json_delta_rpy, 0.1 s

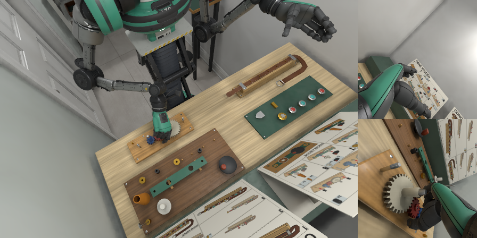R 376 -248 29, -3 -50 -87, 100 0 -4, 41, tips 16 8 124, 15 85 125, 6 43 69, -10 41 60, -22 40 54. L 486 260 391, 80 -60 -5, -60 -80 -2, 96, tips 15 12 123, 21 -106 124, 4 -106 125, -13 -107 122, -28 -104 102. Base. Camera 684 -247 770, -40 14 -91, 51 86 -9

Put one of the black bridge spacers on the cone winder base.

{"right": {"position": {"x": 0.4, "y": 0.0, "z": 3.3}, "rotation": {"roll": 0.2, "pitch": -0.1, "yaw": -0.2}, "middle": {"middle_x": 0.0, "middle_y": 0.4, "middle_z": 1.0}}}
